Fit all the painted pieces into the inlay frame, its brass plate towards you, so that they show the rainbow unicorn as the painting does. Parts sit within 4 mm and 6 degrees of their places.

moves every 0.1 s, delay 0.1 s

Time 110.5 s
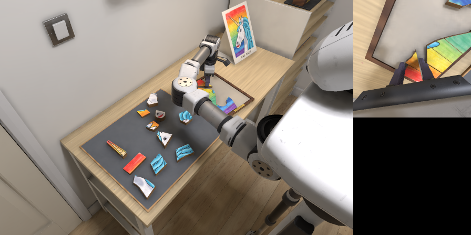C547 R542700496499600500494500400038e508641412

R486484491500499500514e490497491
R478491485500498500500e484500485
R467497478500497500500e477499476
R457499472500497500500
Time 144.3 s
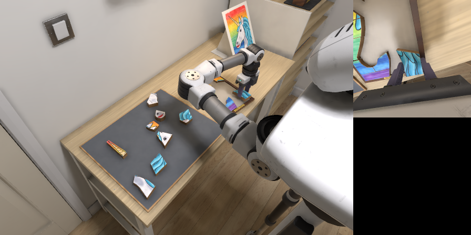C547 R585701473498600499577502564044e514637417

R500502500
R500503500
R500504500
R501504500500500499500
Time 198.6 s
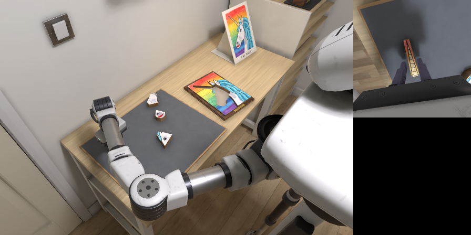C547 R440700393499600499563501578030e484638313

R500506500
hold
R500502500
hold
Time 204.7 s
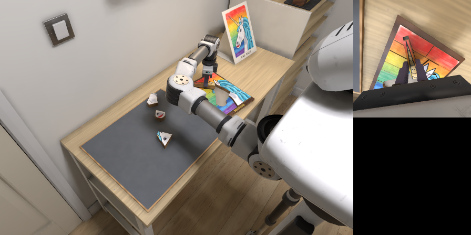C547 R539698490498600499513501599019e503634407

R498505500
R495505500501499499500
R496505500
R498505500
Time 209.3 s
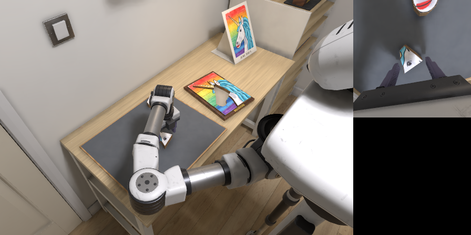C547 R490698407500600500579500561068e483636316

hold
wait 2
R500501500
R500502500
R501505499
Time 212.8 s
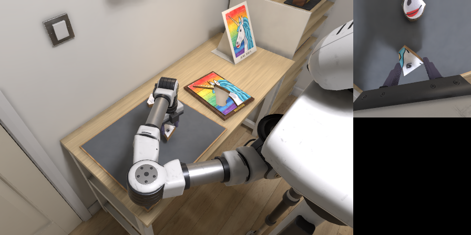C547 R495693412500600500581501559058e482633321

R539500544500507500500
R543500549500508500500e495501562
R545500552500508500500
R547500553500508499500
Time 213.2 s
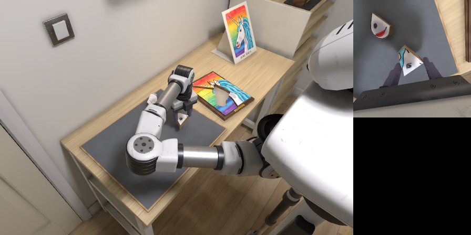C547 R510692429499600499586501550058e479632343

R547500553501509500500
R547500553501509500500
R546500553501509500500
R545500553501508500500
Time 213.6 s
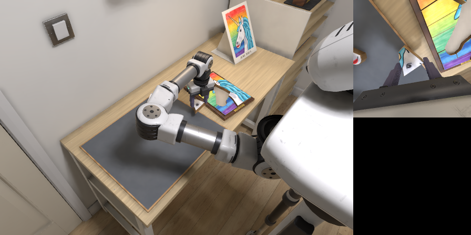C547 R529692450499600499592501539058e483631372

R544502550501508500500e529507558
R541502547500508500500
R535504541500507500500
R529504534501505500500
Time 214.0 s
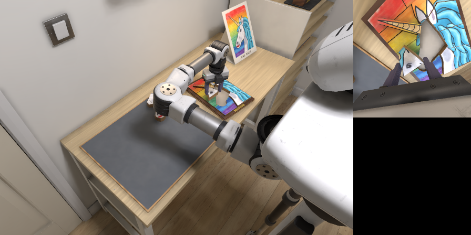C547 R548693471499600499596501528058e495633396

R521504525501504500500
R514503517501503500500
R507502510
R503501505
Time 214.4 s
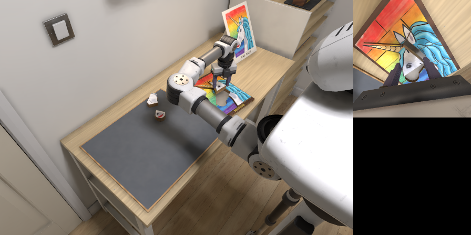C547 R557694482499600500597501522058e504634408

hold
R500500500
hold
R500500500
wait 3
R500500500499500500500
R500501500
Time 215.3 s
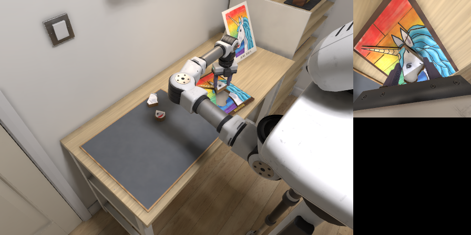C547 R558695483499600500598501522058e505634409

R500502500
R500502500
R500503499
R500504499
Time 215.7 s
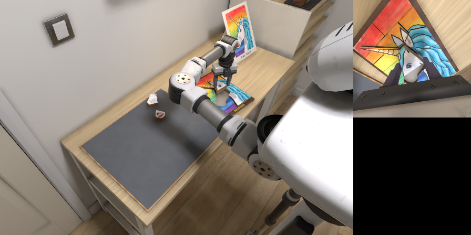C547 R558695483499600499597501522058e505635409

R500505500
R500505501
R500504501
R500503501500500499500
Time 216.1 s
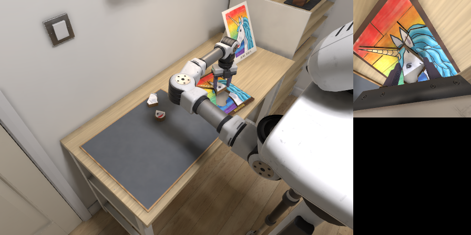C547 R558697483499600499598501522058e505636409

R500503500
R500503500
R500504501501500501500
R499505502501500502500
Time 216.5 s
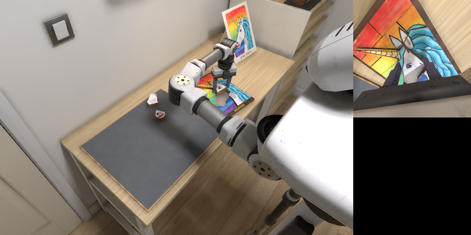C547 R558699483500600499598500522058e505637409

R499506501
R500506501
R500504500
R500502500
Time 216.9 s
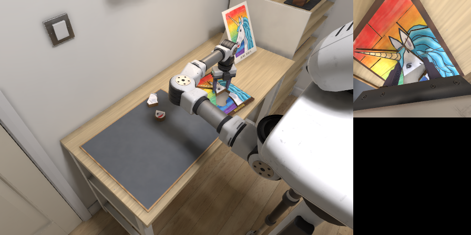C547 R558701484498600500597502522058e505637409

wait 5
R500500500500500500514
R500500500500500500504
hold
hold
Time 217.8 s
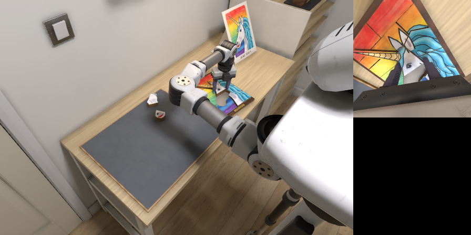C547 R558701484498600500597502522058e505638409

hold
hold
R500499500
R500498500
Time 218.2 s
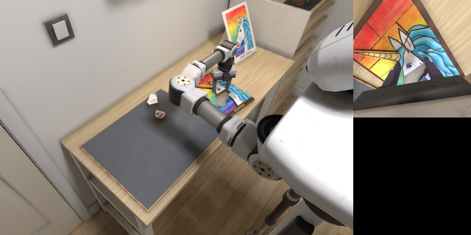C547 R558701484498600500597502522062e505638409

R500495500
R500491500
R498487500500499500500
R494486499500497500500
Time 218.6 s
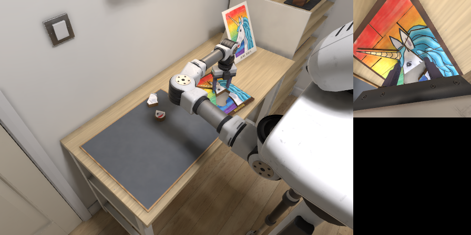C547 R558699484498600500597502522062e505637409

R486488497500494500531
R477493495500491500500
R466496493500487500500
R456499491500482500500
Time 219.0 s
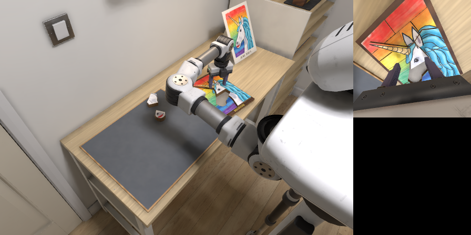C547 R551695482498600500595502532072e503634406

R446500489500478500500
R438500487500475500500
R433500486500473500500
R431500485500471500500
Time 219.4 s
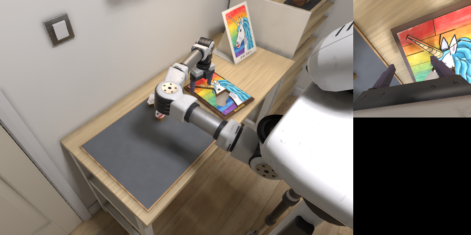C547 R528694478498600500580501560093e494633395

R431501485500471500500
R431501486500471500500
R432501486500473500500e489505478
R435502487500474500500
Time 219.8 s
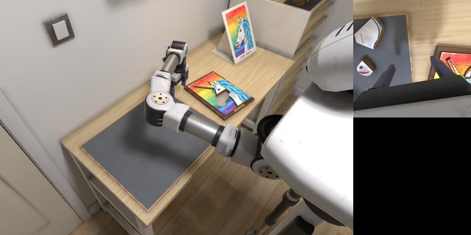C547 R500695472499600500549501587093e487633383

R443504488500476500500
R452506490500480500500
R462507492500485500500
R473506494500489500500
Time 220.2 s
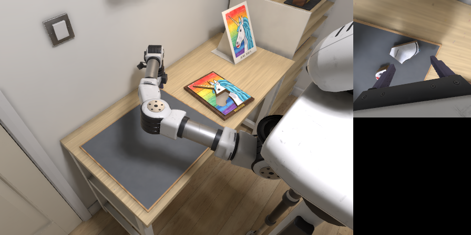C547 R477696468499600500520500598093e484635377

R483504496500493501500
R492502498500496501500
R497501500
hold
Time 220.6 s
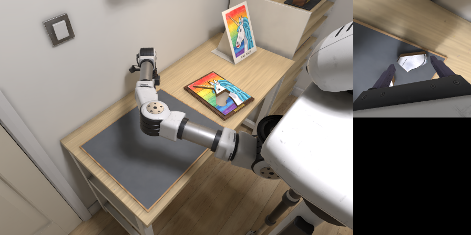C547 R471698466499600500510500599093e484636376

hold
R500500500
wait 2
R500501500
R500502500
R500504500
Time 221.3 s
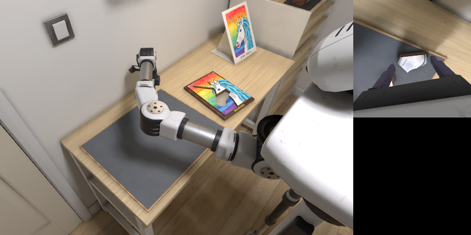C547 R471698466499600500510500599093e484636376

R500506500500501500500
R500508500
R500507500
R500505500
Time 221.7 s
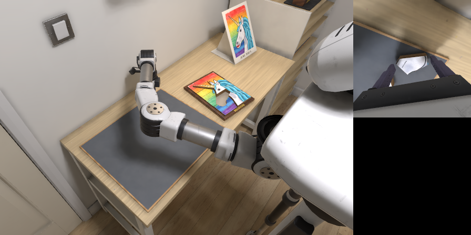C547 R471701466499600500511500599093e484637376

hold
R500501500
R500500500500500500460
R500500500500500500460
R500500500500500500460
hold
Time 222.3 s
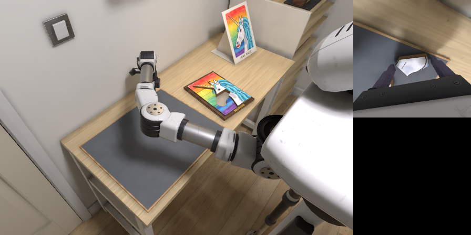C547 R471701466499600500511500599093e484638376

hold
R500500500500500500490
R500500500500500500490
R500500500500500500490
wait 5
R500499500
R500496500
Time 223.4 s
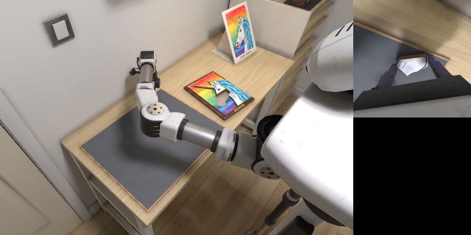C547 R471701466499600500511500599082e484638376

R500490500
R501485500
R504482500500501500500
R509482501500502500500
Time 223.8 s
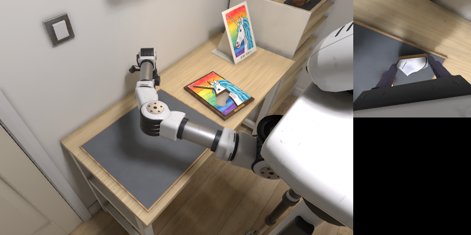C547 R471697466499600500511500599082e484636376

R518487502500504500500
R528492503500506500500
R540497504500508500500
R550498505500511500500
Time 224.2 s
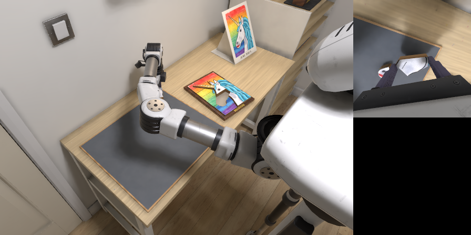C547 R480692467498600500518500598082e484633375

R560500506500513500500
R567500507499514499500
R570500507499515499500
R571499507500516499500
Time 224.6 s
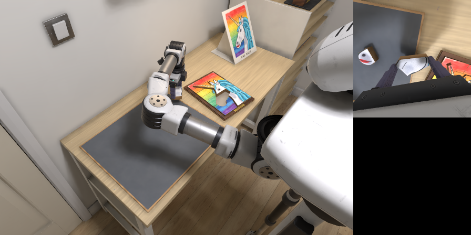C547 R505693470499600500535501594082e486632379

R571499507500516500500
R570500507500515500500
R568501507500514500500e517504530
R563502506500513499500e518504529
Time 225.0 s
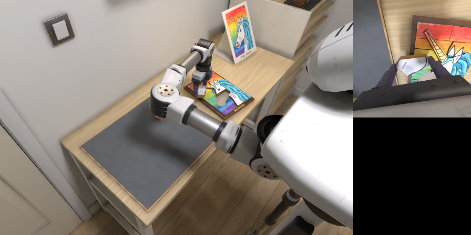C547 R534693472498600500555501583082e491630390

R554503505500512499500e519503528
R544504504500510500500e517502523
R533504503500507500500
R522503502500505500500
